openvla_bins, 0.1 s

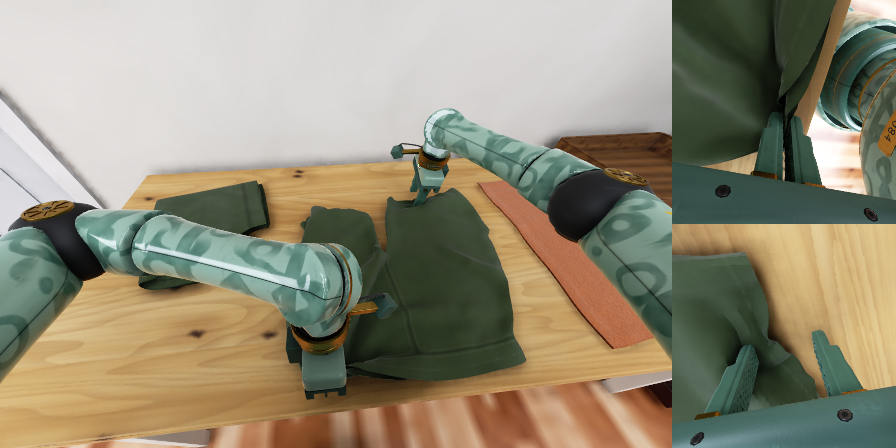R 225 -79 678, -3 58 82, 4 -82 58, 50. L -14 230 366, 3 82 57, 9 56 -82, 4. Base. Head -6 46. Camera 1235, 0 -70 -72

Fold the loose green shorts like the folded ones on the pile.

128 128 128 128 128 128 116 128 128 128 128 128 128 0 128 128 128 128 128
